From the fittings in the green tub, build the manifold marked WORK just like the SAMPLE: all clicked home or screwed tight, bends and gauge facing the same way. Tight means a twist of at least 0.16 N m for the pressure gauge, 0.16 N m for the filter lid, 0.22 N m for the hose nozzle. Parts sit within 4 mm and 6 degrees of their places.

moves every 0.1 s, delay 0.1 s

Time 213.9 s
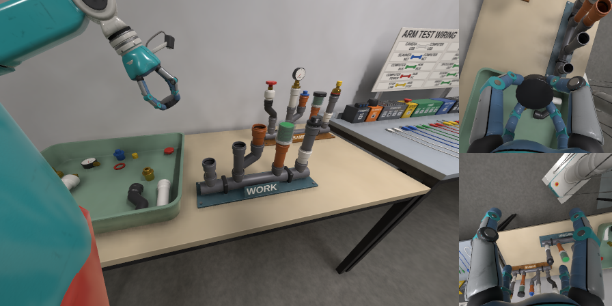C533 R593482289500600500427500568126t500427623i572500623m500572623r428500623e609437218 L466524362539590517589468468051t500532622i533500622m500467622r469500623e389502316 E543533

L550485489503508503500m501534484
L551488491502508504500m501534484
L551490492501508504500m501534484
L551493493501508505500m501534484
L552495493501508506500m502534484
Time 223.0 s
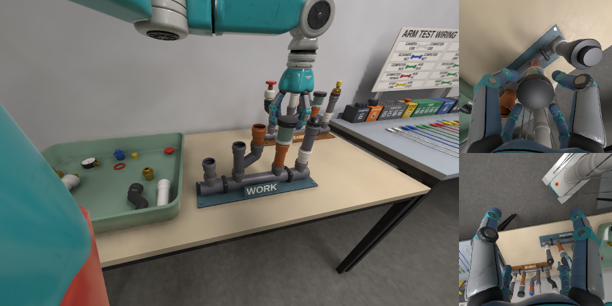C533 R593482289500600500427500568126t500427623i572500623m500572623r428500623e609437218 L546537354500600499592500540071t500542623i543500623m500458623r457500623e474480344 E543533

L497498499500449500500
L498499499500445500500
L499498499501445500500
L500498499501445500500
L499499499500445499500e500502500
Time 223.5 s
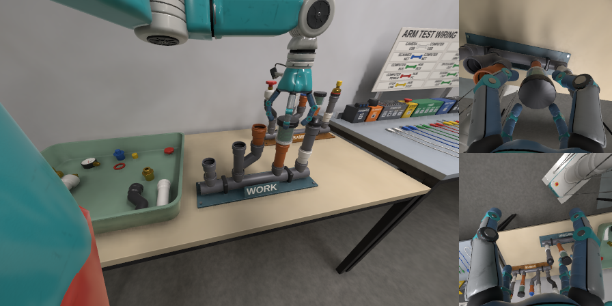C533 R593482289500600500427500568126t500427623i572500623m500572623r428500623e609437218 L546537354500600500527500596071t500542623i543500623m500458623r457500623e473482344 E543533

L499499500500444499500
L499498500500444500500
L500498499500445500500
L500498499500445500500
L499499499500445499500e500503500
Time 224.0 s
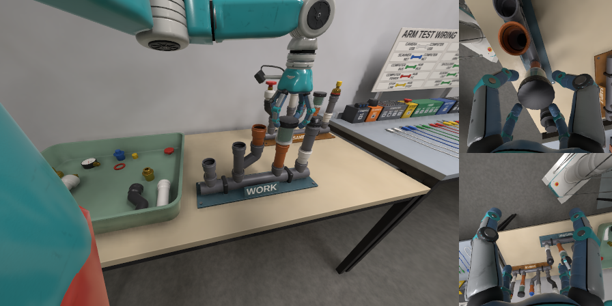C533 R593482289500600500427500568126t500427623i572500623m500572623r428500623e609437218 L546537354500600500424500565071t500542623i543500623m500458623r457500623e473485343 E543533

L499499499500445499500
L499498499501445500500
L500498499500445500500
L500499499500445499500
L499499500500444499500
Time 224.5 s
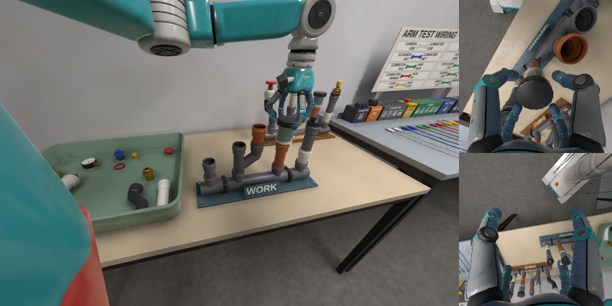C533 R593482289500600500427500568126t500427623i572500623m500572623r428500623e609437218 L546537354500600501402500479071t500542623i543500623m500458623r457500623e474486343 E543533

L499499500500445500500e501502499
L500498499500445500500
L500498499501445500500
L499499499500445499500
L499498499500445499500
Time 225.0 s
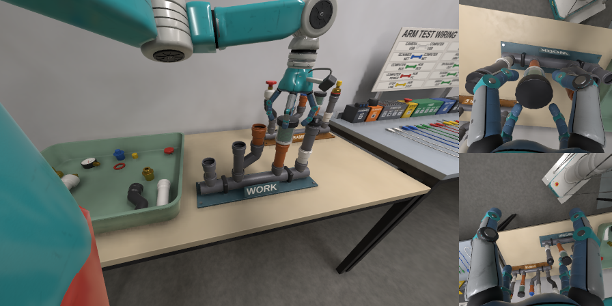C533 R593482289500600500427500568126t500427623i572500623m500572623r428500623e609437218 L546537354499600501468500405071t500542623i543500623m500458623r457500623e475489342 E543533

L499498499500445500500
L499499499501445500500
L500499499501445499500
L499498499500444499500
L499498500500444499500e501505498
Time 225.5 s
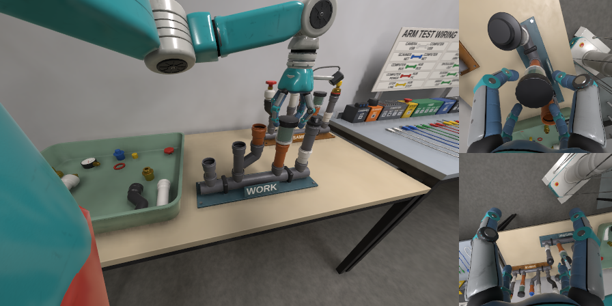C533 R593482289500600500427500568126t500427623i572500623m500572623r428500623e609437218 L546537354500600500564500423071t500542623i543500623m500458623r457500623e475493340 E543533

L500499499500445500500
L500499499500460500500
L499499499500481500500
hold
hold
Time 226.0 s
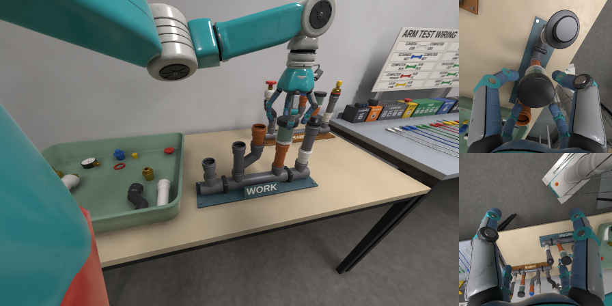C533 R593482289500600500427500568126t500427623i572500623m500572623r428500623e609437218 L546537354500600499598500482071t500542623i543500623m500458623r457500623e476496339 E543533

L500498499i499500500m500501500r501500500
Lt500495500i495500500m500505500r505500500
hold
Li495500500m500505500r505500500
Lt500496500i495500500m500505500r505500500
Lt500496500i495500500m500505500r505500500
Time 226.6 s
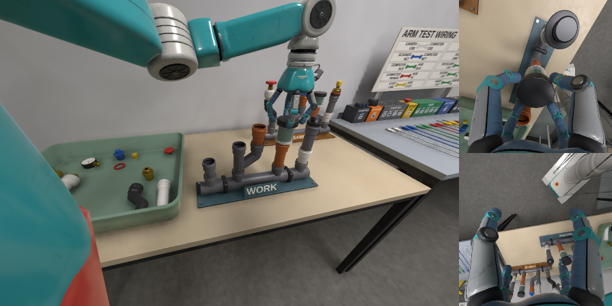C533 R593482289500600500427500568126t500427623i572500623m500572623r428500623e609437218 L546537354500600499598500481062t500538623i538500623m500463623r462500623e476496339 E543533

Lt500496500i496500500m500505500r505500500
Lt500501500i501500500m500505500r505500500
Li501500500m500505500r505500500
L499499499500514500500t500498500i497500500m500502500r502500500
L499499499500536500500t500493499i491500499m500507498r507500498
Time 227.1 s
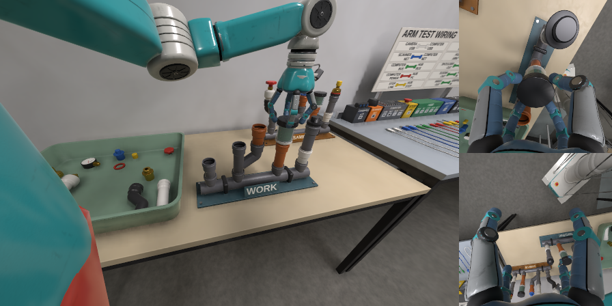C533 R593482289500600500427500568126t500427623i572500623m500572623r428500623e609437218 L546537354500600499596500473055t500536623i536500623m500468623r468500623e476496339 E543533

L499498500500550500500t500490498i486500497m500512496r512500496
L499499500500555500500t500490497i485500496m500514495r514500495
L499499499500555500500t500491498r513500496
L500498499500555501500m500513496e499491503
L500498499500555501500
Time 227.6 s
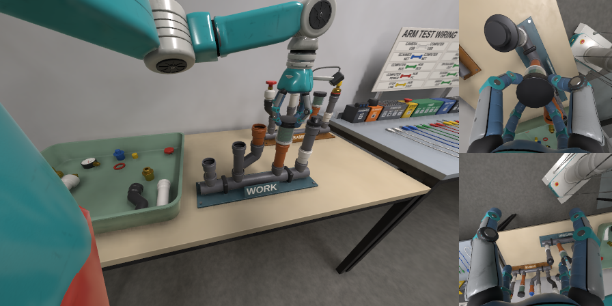C534 R593482289500600500427500568126t500427623i572500623m500572623r428500623e609437218 L546537355499600500532500405053t500534623i535500623m500468623r469500623e475492341 E543533

L499498498500555500500
L499498498500555500500
L499498498500555501500
L499499498500555501500e499491503
L498499497500555501500
